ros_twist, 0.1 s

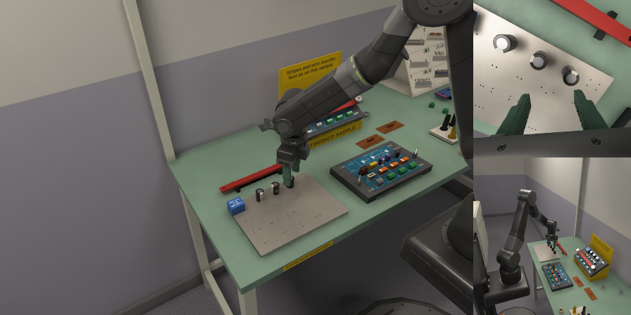R 462 254 77, 0 0 -100, 53 -85 0, 56. Base. Camera -99 684 693, 72 -33 -61, -48 -88 -8

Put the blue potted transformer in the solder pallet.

twist: {linear: {x: 0.036, y: 0.191, z: -0.004}, angular: {x: 0.03, y: 0.01, z: -0.68}}
gripper: {position: 0.056}
cmd_vel: {linear: {x: 0.000, y: 0.000}, angular: {z: 0.00}}
